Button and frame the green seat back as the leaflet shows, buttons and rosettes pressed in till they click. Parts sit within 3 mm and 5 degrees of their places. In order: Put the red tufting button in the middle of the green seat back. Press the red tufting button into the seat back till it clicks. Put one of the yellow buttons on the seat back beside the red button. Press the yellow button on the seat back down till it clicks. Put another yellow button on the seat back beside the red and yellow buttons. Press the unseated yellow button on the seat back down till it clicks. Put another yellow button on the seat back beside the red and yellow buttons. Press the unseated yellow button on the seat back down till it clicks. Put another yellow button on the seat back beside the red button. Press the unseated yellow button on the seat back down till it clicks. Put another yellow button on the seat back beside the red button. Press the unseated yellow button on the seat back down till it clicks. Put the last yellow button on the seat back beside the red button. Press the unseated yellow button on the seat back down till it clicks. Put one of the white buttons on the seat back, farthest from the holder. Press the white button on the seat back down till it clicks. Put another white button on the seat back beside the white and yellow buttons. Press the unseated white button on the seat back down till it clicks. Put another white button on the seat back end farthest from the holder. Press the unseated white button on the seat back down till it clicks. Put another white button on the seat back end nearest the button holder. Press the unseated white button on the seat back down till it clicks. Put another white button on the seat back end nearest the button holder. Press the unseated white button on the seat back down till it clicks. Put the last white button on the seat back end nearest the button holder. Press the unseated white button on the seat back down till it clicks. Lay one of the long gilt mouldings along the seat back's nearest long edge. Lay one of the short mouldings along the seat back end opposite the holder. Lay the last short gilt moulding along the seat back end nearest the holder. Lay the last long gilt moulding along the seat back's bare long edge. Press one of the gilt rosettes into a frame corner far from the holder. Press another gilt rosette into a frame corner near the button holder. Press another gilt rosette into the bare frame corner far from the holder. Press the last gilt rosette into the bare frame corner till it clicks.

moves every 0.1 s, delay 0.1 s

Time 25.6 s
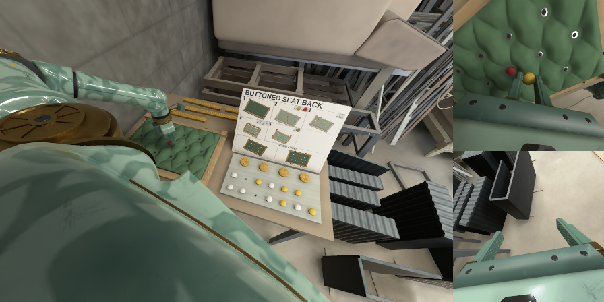C554 R601705155571567522509521403110e540600149 L437632361500600499548499413024e395535321 E543554

L450499524e494499493
L452499523e497500496
L462500518e499501499
L474500512e500501501
L488499506e500500501
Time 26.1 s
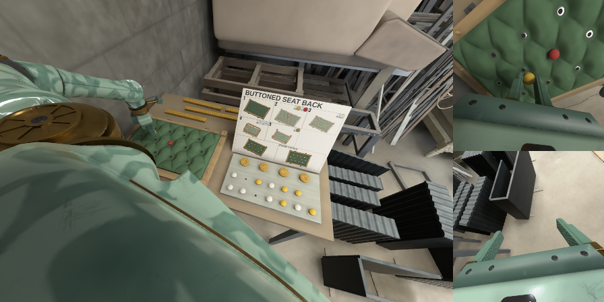C554 R601705155571567521509521403110e540600149 L413633373500600499549499413024e392535317 E543554

L497499502e500500501
L500500500e500500500
Le499500500
hold
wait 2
L500510500
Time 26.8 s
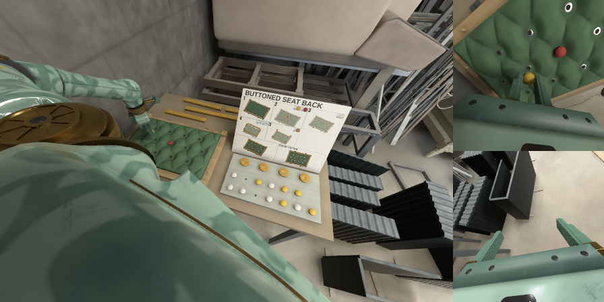C554 R601706155571567521509521403110e540600149 L411633374500600500548500413024e392536318 E543554

L500521499
L500523500
L499520500
L500514499
L500509499501500500510
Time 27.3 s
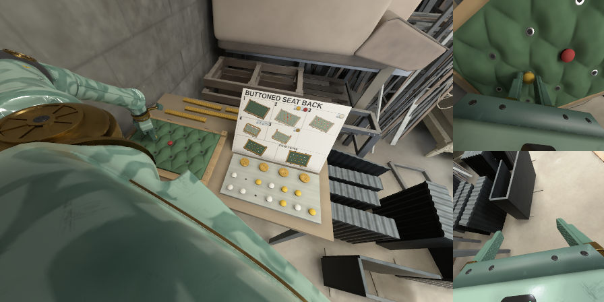C554 R601706155571567521509521403110e540600149 L411643374500600499549500413024e397537323 E543554

L500504500500500500508
hold
L500500501500500500500
L500499500
L500494500
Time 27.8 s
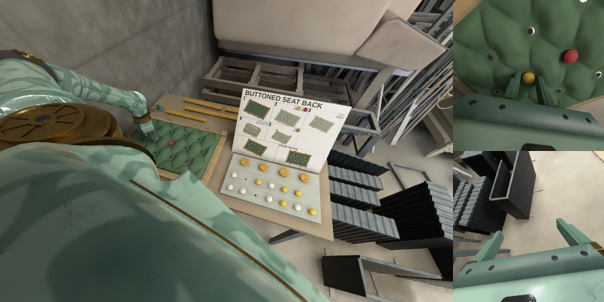C554 R601706155571567521509521403110e540600149 L411644374500600500549500413032e398538324 E543554

L500489500
L500491500
hold
hold
L500500500500500500469
